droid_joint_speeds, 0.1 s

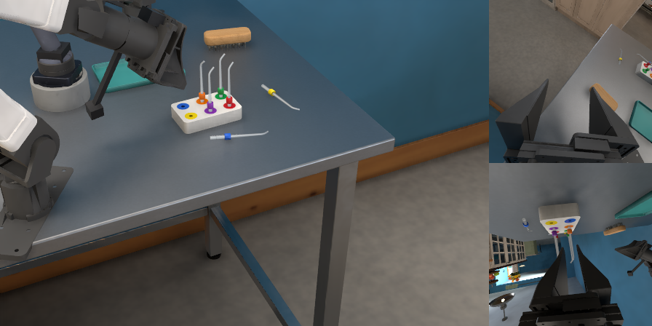R joints 62 -30 152 4 103 8, 227 -50 81, 57 60 -57, -73 68 -1, 22. L joints -55 -19 144 50 37 100, 302 359 122, 68 -42 -60, -49 -87 5, 75. Camera 480 -1009 644, -12 80 -60, 99 14 0

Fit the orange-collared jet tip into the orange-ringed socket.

[0.57, -0.79, 0.00, 0.82, 0.45, 0.31, 0.70, 0.00, 0.00, 0.00, 0.00, 0.00, 0.00, 0.00]
